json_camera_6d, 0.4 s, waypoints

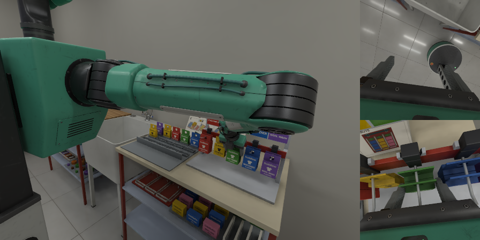R 268 153 804, 30 67 68, 79 22 -57, 67. L -756 -229 1019, -5 96 27, 92 15 -35, 110. Base. Camera 481, 6 -96 -28
{"right": {"position": [0.268, 0.153, 0.804], "rotation": [0.529, -0.707, 0.469, 0.794, 0.218, -0.567], "gripper": 0.067}, "left": {"position": [-0.756, -0.229, 1.019], "rotation": [0.382, -0.234, 0.894, 0.923, 0.153, -0.354], "gripper": 0.110}, "base": [0.000, 0.000, 0.000]}

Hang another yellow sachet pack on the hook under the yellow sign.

{"right": {"position": [0.253, 0.123, 0.776], "rotation": [0.529, -0.708, 0.468, 0.794, 0.218, -0.568], "gripper": 0.067}, "left": {"position": [-0.756, -0.229, 1.020], "rotation": [0.382, -0.234, 0.894, 0.923, 0.152, -0.354], "gripper": 0.110}, "base": [0.000, 0.000, 0.000]}
